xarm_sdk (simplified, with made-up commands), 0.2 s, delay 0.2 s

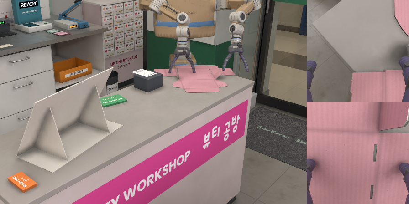R 513 -74 16, 18 0 -98, 0 -100 0, 126, tips 0 -74 146, 0 73 146. L 576 234 47, 45 -5 -89, 7 -99 9, 126, tips 0 73 147, 0 -74 147. Base. Camera 2619 -376 775, -91 6 -41, 6 100 0
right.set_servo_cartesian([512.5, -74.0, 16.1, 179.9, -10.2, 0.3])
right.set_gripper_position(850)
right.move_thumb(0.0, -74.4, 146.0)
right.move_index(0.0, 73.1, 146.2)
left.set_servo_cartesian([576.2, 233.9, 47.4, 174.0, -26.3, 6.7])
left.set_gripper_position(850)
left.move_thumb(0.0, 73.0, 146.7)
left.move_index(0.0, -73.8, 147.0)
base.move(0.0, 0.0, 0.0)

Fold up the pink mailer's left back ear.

right.set_servo_cartesian([510.7, -75.1, 9.3, 177.8, -10.1, 0.3])
right.set_gripper_position(783)
right.move_thumb(0.0, -70.6, 147.6)
right.move_index(0.0, 71.5, 146.6)
left.set_servo_cartesian([579.1, 197.5, 54.0, 171.8, -26.0, 5.1])
left.set_gripper_position(849)
left.move_thumb(0.0, 80.6, 143.5)
left.move_index(0.0, -73.7, 147.1)
base.move(0.0, 0.2, 0.0)
